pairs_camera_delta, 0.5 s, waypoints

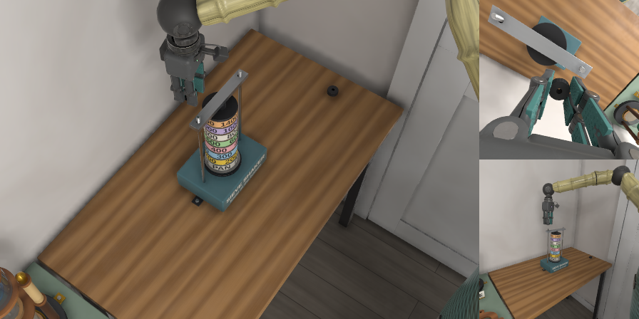R -107 -148 1343, 0 51 86, -36 80 -47, 27. Camera 1458, 0 -52 -86

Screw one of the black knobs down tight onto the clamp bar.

position x=+39 y=+46 z=-14 rotation rx=-0.5 ry=-5.8 rz=-10.4 grip=-9
